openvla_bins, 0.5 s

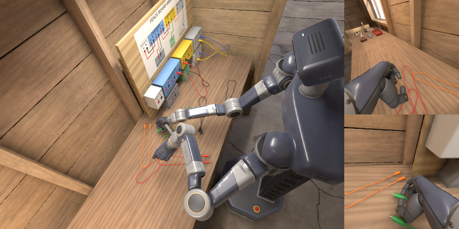R -83 111 1201, -25 80 54, -61 -57 55, 1, tips 18 34 106, 19 57 108, 6 44 64, -10 41 57, -22 41 52. L -64 199 949, -17 29 94, 68 -66 33, 11, tips 17 -29 107, 17 -65 108, 6 -43 74, -10 -41 66, -22 -39 59. Base. Camera 1047, -16 -57 -81

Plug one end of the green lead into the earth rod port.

151 78 46 118 168 165 0 128 131 126 128 125 126 128 128 128 128 128 128 128 129 127 128 128 128 128 128 128 27 128 128 128 128 128 128 128 128 128 128 128 128 128 128 128 128 128 128
